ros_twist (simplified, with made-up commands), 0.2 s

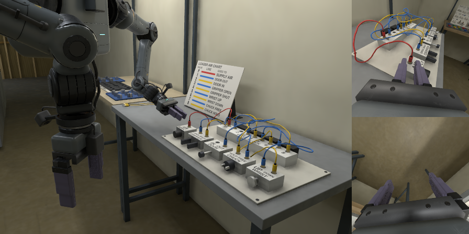R 260 -384 157, 0 0 -100, 0 100 0, 94. L 311 346 90, 83 -42 -36, -45 -89 0, 22. Base. Camera 549 -805 456, -21 93 -30, 97 23 1

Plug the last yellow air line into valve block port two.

right_twist: {linear: {x: 0.000, y: 0.000, z: 0.000}, angular: {x: 0.00, y: 0.00, z: 0.00}}
right_gripper: {position: 0.094}
left_twist: {linear: {x: -0.106, y: 0.101, z: 0.130}, angular: {x: 0.25, y: 0.54, z: 0.05}}
left_gripper: {position: 0.022}
cmd_vel: {linear: {x: 0.000, y: 0.000}, angular: {z: 0.00}}
